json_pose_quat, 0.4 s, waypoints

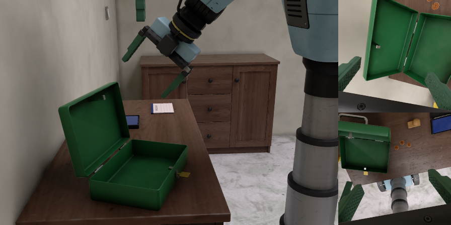R 482 -69 1244, 0 0 -100, 0 -100 0, 110. L 469 96 1121, 61 -23 -76, -71 27 -65, 110. Camera 458 889 1287, -5 -95 -31, -100 5 -1
{"right": {"position": [0.482, -0.069, 1.244], "rotation": [0.000, -1.000, 0.000, 0.000], "gripper": 0.110}, "left": {"position": [0.469, 0.096, 1.121], "rotation": [0.195, -0.533, 0.772, -0.286], "gripper": 0.110}}

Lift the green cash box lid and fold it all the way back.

{"done": true}
